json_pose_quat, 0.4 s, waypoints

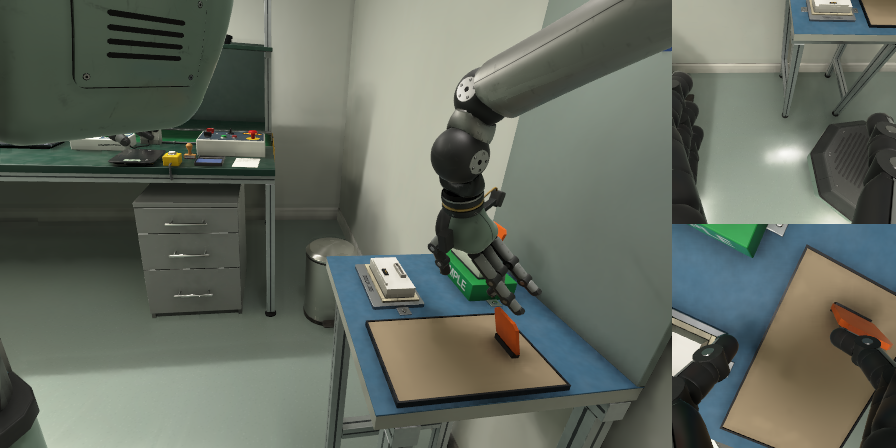R 463 -333 103, 32 -17 -93, -34 -94 5, 72, tips 0 -46 145, 23 101 131, 0 44 146, -23 98 133. L 349 351 264, 46 -69 -55, -83 -56 0, 126, tips 0 76 145, 23 -74 147, 0 -74 147, -23 -74 147. Base. Camera -137 -392 425, 81 43 -40, 50 -87 7
{"right": {"position": [0.463, -0.333, 0.103], "rotation": [0.057, 0.969, -0.166, 0.174], "gripper": 0.072, "thumb": [0.000, -0.046, 0.145], "index": [0.023, 0.101, 0.131], "middle": [0.000, 0.044, 0.146], "ring": [-0.023, 0.098, 0.133]}, "left": {"position": [0.349, 0.351, 0.264], "rotation": [0.223, 0.778, -0.415, 0.416], "gripper": 0.126, "thumb": [0.000, 0.076, 0.145], "index": [0.023, -0.074, 0.147], "middle": [0.000, -0.074, 0.147], "ring": [-0.023, -0.074, 0.147]}, "base": [0.000, 0.000, 0.000]}

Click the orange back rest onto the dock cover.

{"right": {"position": [0.441, -0.398, 0.110], "rotation": [0.106, 0.894, -0.375, 0.219], "index": [0.023, 0.103, 0.128], "ring": [-0.023, 0.103, 0.129]}, "left": {"position": [0.349, 0.352, 0.264]}}
